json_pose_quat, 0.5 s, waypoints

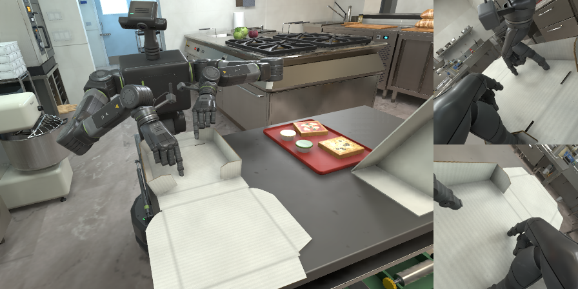R 614 -65 864, 1 0 -100, 93 36 1, 68, tips 15 -11 122, 15 102 125, 6 44 75, -10 40 66, -21 39 60. L 520 60 899, 33 -17 -93, -82 43 -37, 72, tips 15 13 123, 15 -105 124, 6 -43 74, -10 -40 66, -21 -39 60. Base. Camera 1316 -152 1279, -84 28 -46, 35 94 -6
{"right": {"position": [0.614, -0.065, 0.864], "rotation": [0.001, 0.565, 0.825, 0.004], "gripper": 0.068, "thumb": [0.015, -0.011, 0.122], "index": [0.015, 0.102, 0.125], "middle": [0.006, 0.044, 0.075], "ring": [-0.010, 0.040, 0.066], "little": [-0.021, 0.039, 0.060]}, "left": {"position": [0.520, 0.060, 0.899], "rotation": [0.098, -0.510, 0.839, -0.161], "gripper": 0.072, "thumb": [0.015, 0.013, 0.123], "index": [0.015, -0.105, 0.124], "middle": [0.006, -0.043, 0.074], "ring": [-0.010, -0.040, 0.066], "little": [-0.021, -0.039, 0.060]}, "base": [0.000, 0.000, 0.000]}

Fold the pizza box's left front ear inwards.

{"right": {"position": [0.612, -0.066, 0.854], "rotation": [-0.002, 0.565, 0.825, -0.003], "gripper": 0.054, "thumb": [0.017, -0.007, 0.123], "index": [0.016, 0.092, 0.127], "little": [-0.021, 0.040, 0.060]}, "left": {"position": [0.573, 0.053, 0.895], "rotation": [0.136, -0.501, 0.849, -0.097], "thumb": [0.015, 0.012, 0.123], "middle": [0.006, -0.044, 0.074], "little": [-0.021, -0.039, 0.059]}}
